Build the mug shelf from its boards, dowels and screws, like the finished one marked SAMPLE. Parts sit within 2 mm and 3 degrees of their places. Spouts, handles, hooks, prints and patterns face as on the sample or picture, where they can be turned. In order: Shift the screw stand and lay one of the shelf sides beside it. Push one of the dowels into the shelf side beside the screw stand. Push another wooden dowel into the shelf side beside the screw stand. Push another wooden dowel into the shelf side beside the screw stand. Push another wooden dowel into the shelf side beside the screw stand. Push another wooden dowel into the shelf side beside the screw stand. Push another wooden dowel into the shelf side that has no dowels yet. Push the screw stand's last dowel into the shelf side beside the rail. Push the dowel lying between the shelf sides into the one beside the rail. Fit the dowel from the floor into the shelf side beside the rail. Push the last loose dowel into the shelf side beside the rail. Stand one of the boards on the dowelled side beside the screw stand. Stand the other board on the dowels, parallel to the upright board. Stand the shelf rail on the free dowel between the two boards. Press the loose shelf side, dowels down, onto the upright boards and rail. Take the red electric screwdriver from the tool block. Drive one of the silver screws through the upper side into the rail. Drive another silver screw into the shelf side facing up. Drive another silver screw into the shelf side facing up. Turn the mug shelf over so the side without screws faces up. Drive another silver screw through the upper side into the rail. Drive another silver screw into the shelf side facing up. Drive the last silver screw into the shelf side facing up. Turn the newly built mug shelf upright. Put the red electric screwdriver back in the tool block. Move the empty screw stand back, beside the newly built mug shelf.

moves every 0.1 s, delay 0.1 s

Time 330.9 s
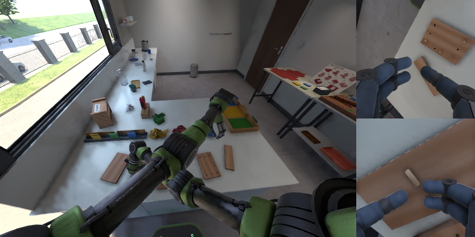C543 R436701333500600500543500590018t500482630i512517631m488517631e506628292 L560632361518587455450548572013t500516645i512486647m488486647e504585306 E494543

R500513499
R500511499
R500508499
hold
hold
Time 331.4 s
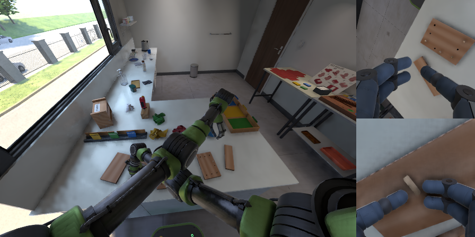C543 R435706333500600500542500591018t500482630i512517631m488517631e504625293 L560632361518587455450548572013t500516645i512486647m488486647e504585306 E494543

hold
hold
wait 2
R500501498
hold
hold
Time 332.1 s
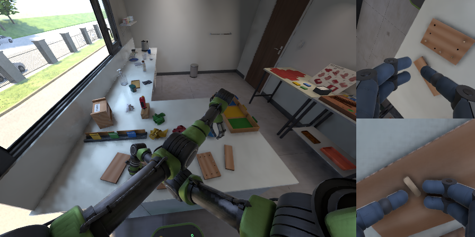C543 R435706333500600500542500591018t500482629i512517631m488517631e504625294 L560632361518587455450548572013t500516645i512486647m488486647e504585306 E494543

hold
hold
R501500499
hold
Rt500503501i500496500m500496500
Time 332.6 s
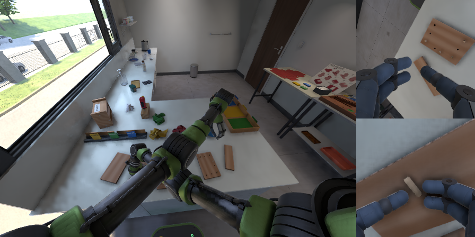C543 R435707333500600500542500591017t500482629i512517631m488517631e504625294 L560632361518587455450548572013t500516645i512486647m488486647e504585307 E494543

Rt500504501i500495500m500495500
Rt500505500i500495500m500495500
Rt500505500i500495500m500495500
R501500499t500505500i500495500m500495500
Rt500505500i500495500m500495500
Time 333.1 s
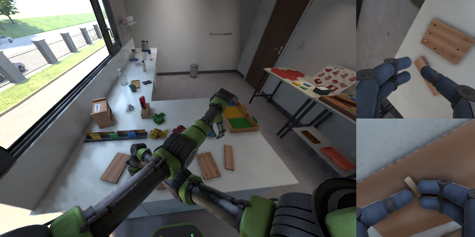C543 R435707333500600500542500591006t500488629i512511631m488511631e504625294 L560632361518587455450548572013t500516645i512486647m488486647e504585307 E494543

Rt500504501i500495500m500495500
Rt500504501i500495500m500495500
Rt500500499i500499498m500500499
Rt500502497i500497497m500499498
R500500499t500501498
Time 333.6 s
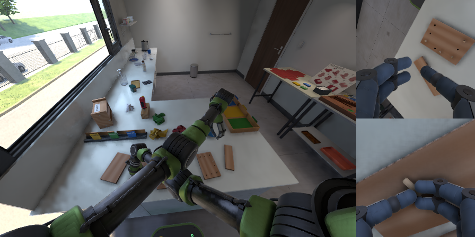C543 R436707333500600500542500591000t500492629i512508631m488506630e504625293 L560632361518587455450548573013t500516645i512486647m488486647e504585307 E494543

Rt500503499i500496498m500498499
hold
hold
R500500498
hold
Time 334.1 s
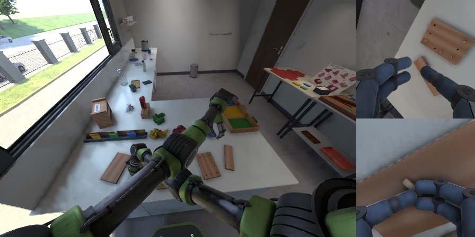C543 R436707333500600500542500591000t500493628i512508631m488505629e504625293 L560632361518587455450548572013t500516645i512486647m488486647e504585306 E494543

hold
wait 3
R500496499
R501492499
R500488499
R500487499
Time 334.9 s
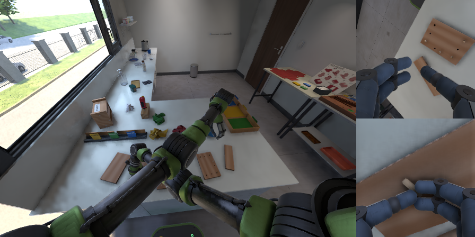C543 R436705333500600500542500591000t500493628i512508631m488505629e505625293 L560632361518587455450548572013t500516645i512486647m488486647e504585306 E494543

R500487499
R500488499
hold
R500495499
hold
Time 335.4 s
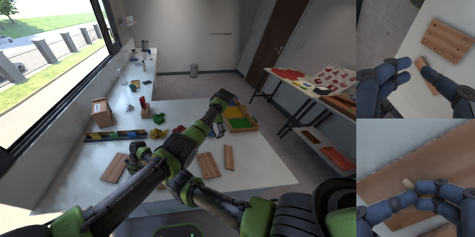C543 R435701333500600500542500591000t500493628i512508631m488505629e506627292 L560632361518587455450548572013t500516645i512486647m488486647e504585306 E494543

hold
Rt500501500i500495497
hold
R501497501500500501500
R501494505500499503500
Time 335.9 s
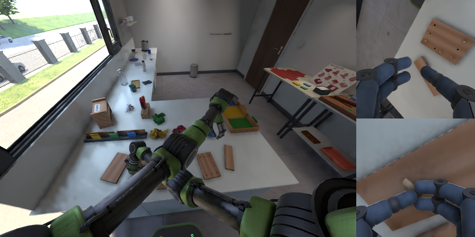C543 R436701333500600500542500591000t500493629i512508631m488505629e506627292 L560632361518587455450548572013t500516645i512486647m488486647e504585306 E494543

R503491510501497506500
R504489514501496508500
R505487516501496509500
R505486517501496510500
R507485518501496511500
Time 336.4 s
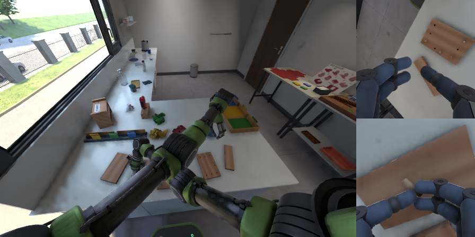C543 R437697338491600500538503593000t500493629i512508631m488505629e509629293 L560632361518587455450548572013t500516645i512486647m488486647e504585306 E494543

R509484519502495512500
R512482521503495514500
R515481522504495516500
R519480522504495518500
R522481522505496519500
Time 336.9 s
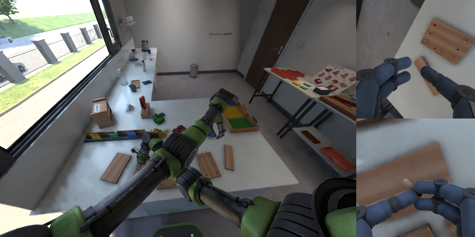C543 R441690347471596503530506595000t500493629i512508631m488505629e516632295 L560632361518587455450548572013t500516645i512486647m488486647e504585306 E494543

R524481521506497520500
R526482519507498521500
R529484517508499520500
R531485515509500520500
R532487513509502519500
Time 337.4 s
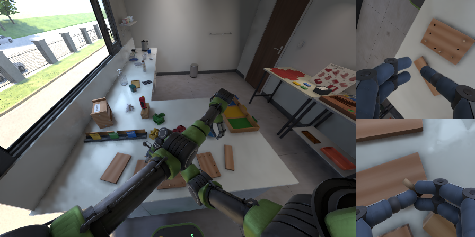C543 R451682356445583510525505597000t500493629i512508631m488505629e528639293 L560632361518587455450548572013t500516645i512486647m488486647e504585306 E494543

R533488511509503519500
R534490509508505517500
R535492508508506516500
R536494506508507515500
R536495505508508515500
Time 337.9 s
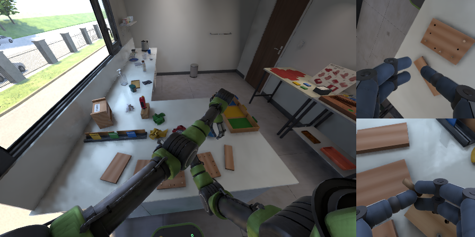C543 R465678361427564523530500595000t500493629i512508631m488505629e540646285 L560632361518587455450548572013t500516645i512486647m488486647e503585306 E494543

R537496504508509514500
R537497502507509512500
R537498501506510511500
R536499500506510510500
R536500500506511510500
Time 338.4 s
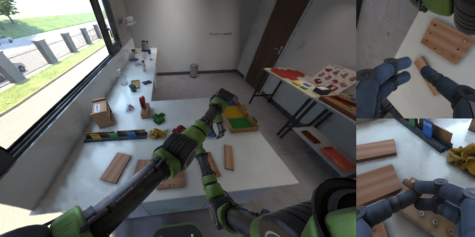C543 R480676363420547538542497591000t500493629i512508631m488505629e549651274 L559632361518587455450548572013t500516645i512486647m488486647e503585306 E494543

R536501499505511509500
R537502499504511508500
R537502498504512508500
R536503497504512507500
R536504496504512507500
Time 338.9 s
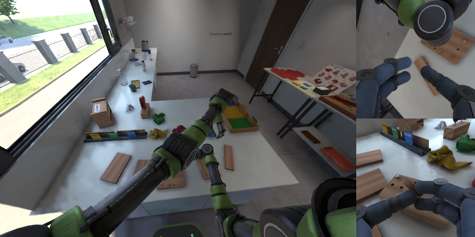C543 R496676363423534554556498583000t500493629i512508631m488505629e554654262 L559632361518587455450548572013t500516645i512486647m488486647e503585307 E494543

R535504495504512506500
R535505494503512506500
R535506493503512505500
R535506493503511505500
R535506493503511505500
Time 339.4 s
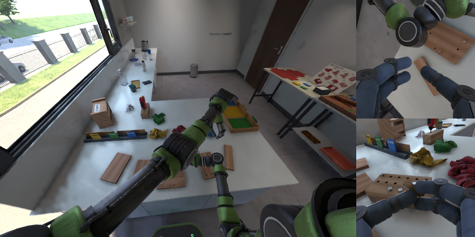C543 R511678362430524567570500572000t500493629i512508631m488505629e555655252 L559632361518587455450548572013t500516645i512486647m488486647e503585307 E494543

R535507491502511505500
R534507490502512505500 L499502498501499500500
R534507490502512505500 L499508498502497499500
R533507489502512504500 L500519496505494498500
R533508488502512504500 L500532495508491497500
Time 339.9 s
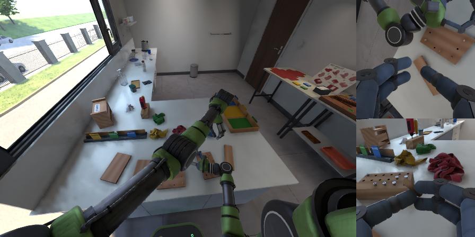C543 R526681359441517579580503560000t500493629i512508631m488505629e554655243 L559634361519588456449547572013t500516645i512486647m488486647e503586306 E494543

R533509487502512504500 L501544492511487496500
R533508486502512504500 L499553488514484495500
R533508485502511504500 L496557482516481493500
R532508484502511504500 L490558475517479491500
R530508484502511504500 L483553468518478489500
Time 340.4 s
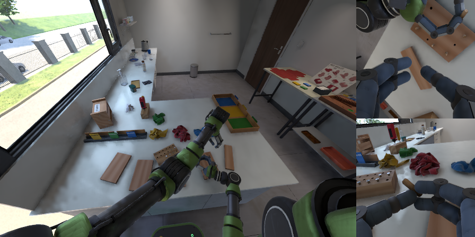C543 R541685353453512588588507546000t500493629i512508631m488505629e550654236 L560654358532592478438539568013t500516645i512486647m488486647e498611297 E494543

R529508483502511504500 L475545462518478488500
R527507483503511504500 L473537462516480488500
R526506483503510504500 L477531467513483489500
R524505485503510504500 L488527477509489492500
R521505486502508503500 L499523488505494495500
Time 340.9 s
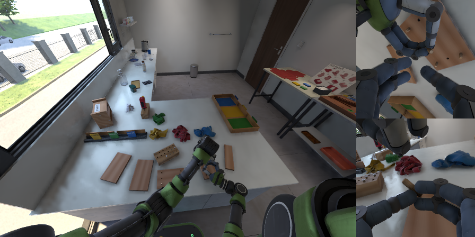C543 R553688347467506594594511533000t500493629i512508631m488505629e546654233 L552671345549587511425535556013t500516645i512486647m488486647e481641273 E494543

R516504490502506502500 L505517497
R509502494501504501500 L504510500
hold
hold
R499499498 L499499498
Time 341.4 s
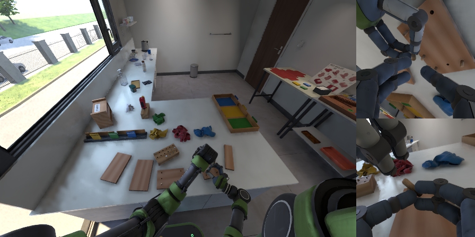C543 R559689344473504596596513526000t500493629i512508631m488505629e543653232 L552677344551585515425536555013t500516645i512486647m488486647e477644267 E494543

hold
hold
L502503499
L505506499499501499500
L506509499499502498500
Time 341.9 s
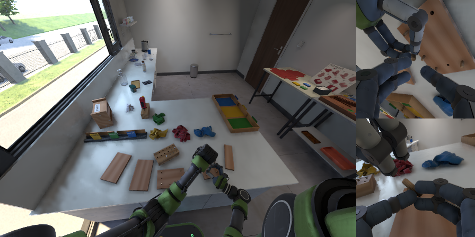C543 R559689344474504596596513526000t500493629i512508631m488505629e543653232 L553678344551585514425536555013t500516645i512486647m488486647e477644268 E494543

L506509499
L505508500499501498500
Rt500501500i500494496 L505507500
L504506500
L503506500
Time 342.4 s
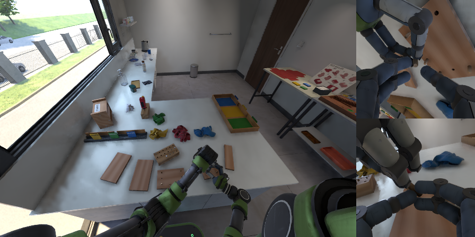C543 R559689344474504596596513526000t500493629i512507631m488505629e543653232 L556681344553584512426539555013t500516645i512486647m488486647e478644268 E494543

hold
hold
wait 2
Lt500495500i500506500m500505500
hold
L500500499t500495500i500506500m500505500
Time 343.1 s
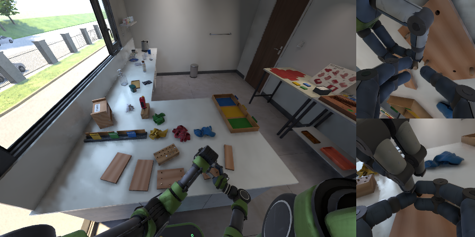C543 R559689344473504596596513526000t500493629i512507631m488505629e543653232 L556683344553584512426539555009t500514646i512488647m488488647e478643268 E494543

Lt500495500i500506500m500506500
Lt500495500i500501500m500505500
Lt500499499i500503498m500501499
Lt500498498i500504497m500501498
Li500505498m500500499
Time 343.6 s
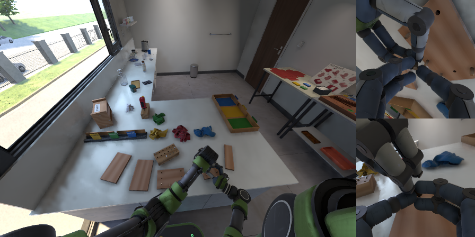C543 R559689344473504596596513526000t500492629i512507631m488504629e543653232 L557683344553584512426539555000t500510646i512491647m488494646e478643268 E494543

L499499499t500496499i500506499m500502500
hold
hold
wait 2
Ri500496497
Rt500501500i500499499
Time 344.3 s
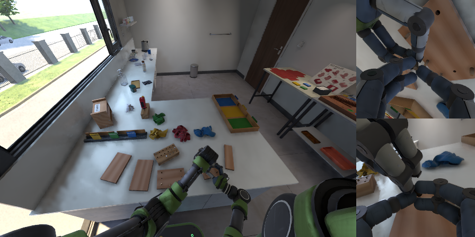C543 R559689344474504596596513526000t500492629i512508631m488504629e543653232 L557683344553584512426539555000t500509645i512491648m488496646e478643268 E494543

Rt500499500i500501500m500501500
Rt500497500i500502500m500502500
Rt500496500i500503500m500504500
Rt500495500i500505500m500505500
Rt500494500i500506500m500508501
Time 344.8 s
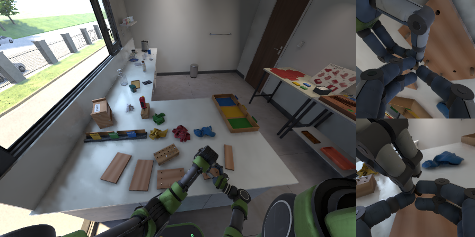C543 R559689344473504596596513526000t500490629i512509631m488506629e543653232 L557683344553584512426539555000t500509645i512491648m488496646e478643268 E494543

hold
Rm500505501
Ri500501499m500503501
hold
hold
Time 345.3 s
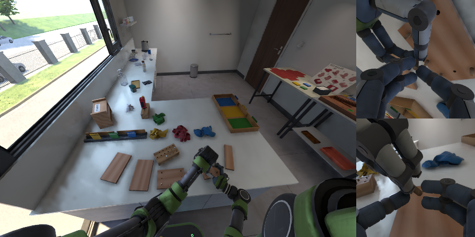C543 R559689344474504596596513526013t500484629i512515630m488515630e543653232 L557683344553584512426539555000t500509645i512491648m488496646e478643268 E494543

hold
hold
R498499499
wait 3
R500500496
R502501493
R504502486
